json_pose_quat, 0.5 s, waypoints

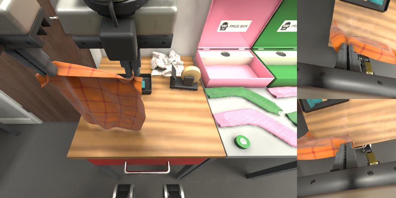R 305 28 1096, 28 0 -96, 0 -100 0, 3. L 305 183 1096, 27 0 -96, 0 -100 0, 2. Base. Head 0 52. Camera 118 0 1249, 61 0 -79, 0 -100 0
{"right": {"position": [0.305, 0.028, 1.096], "rotation": [0.002, 0.990, 0.001, 0.140], "gripper": 0.003}, "left": {"position": [0.305, 0.183, 1.096], "rotation": [0.001, 0.990, 0.002, 0.138], "gripper": 0.002}, "base": [0.000, 0.000, 0.000], "head": [0.000, 0.908]}

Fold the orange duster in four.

{"right": {"position": [0.303, 0.028, 1.097], "rotation": [0.002, 0.990, 0.001, 0.141], "gripper": 0.005}, "left": {"position": [0.303, 0.183, 1.097], "rotation": [0.001, 0.990, 0.002, 0.139], "gripper": 0.005}, "base": [-0.098, 0.000, 0.000]}
